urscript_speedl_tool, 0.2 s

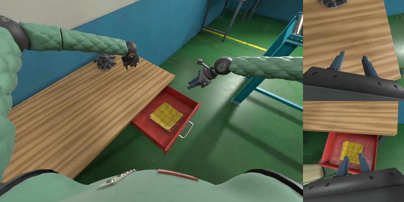R 234 584 528, -57 81 13, 31 6 95, 30. L -155 639 764, -12 93 35, 92 -3 38, 54. Base. Head 0 54. Camera 1582, 0 82 57, 100 0 0

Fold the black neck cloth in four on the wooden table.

speedl(in_tool([0.046, 0.009, -0.037, 0.11, 0.35, -0.19]), a=5) # right
rq_move(184) # right
speedl(in_tool([0.145, -0.132, 0.057, -0.06, 0.15, 0.19]), a=5) # left
rq_move(126) # left
set_base([0.000, 0.000, 0.00])
set_head([0.00, 0.00])
